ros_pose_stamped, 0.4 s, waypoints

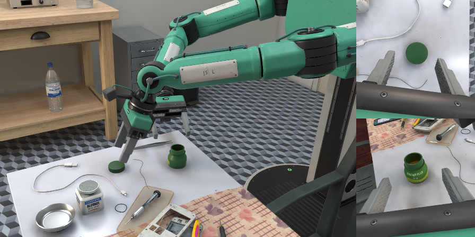R 718 41 62, 27 89 -36, 96 -29 0, 80. L 871 56 57, 40 -9 -91, -20 -98 0, 64. Camera 1153 827 564, -45 -77 -45, -87 49 2
right_pose: {position: {x: 0.7178, y: 0.0413, z: 0.0625}, orientation: {x: -0.662, y: -0.492, z: -0.454, w: 0.336}}
right_gripper: {position: 0.0800}
left_pose: {position: {x: 0.8713, y: 0.0564, z: 0.0569}, orientation: {x: 0.973, y: -0.099, z: 0.207, w: 0.023}}
left_gripper: {position: 0.0641}

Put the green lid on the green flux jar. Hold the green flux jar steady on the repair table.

right_pose: {position: {x: 0.7204, y: 0.0545, z: 0.0506}, orientation: {x: -0.662, y: -0.496, z: -0.453, w: 0.333}}
right_gripper: {position: 0.0740}
left_pose: {position: {x: 0.8718, y: 0.0543, z: 0.0474}, orientation: {x: 0.973, y: -0.099, z: 0.207, w: 0.023}}
left_gripper: {position: 0.0620}
